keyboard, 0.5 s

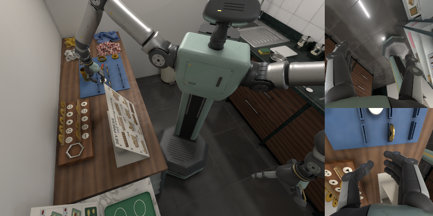R -417 777 834, 13 99 4, 93 -14 34, 23, tips 0 -21 145, 23 20 147, 0 19 146, -23 20 147. L 479 671 151, 0 100 0, -95 0 32, 126, tips 0 76 145, 23 -74 147, 0 -74 147, -23 -74 147. Base. Camera 1706, 3 79 61, 100 -4 0

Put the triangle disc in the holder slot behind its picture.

R> d39 f28 w68 e1 j1
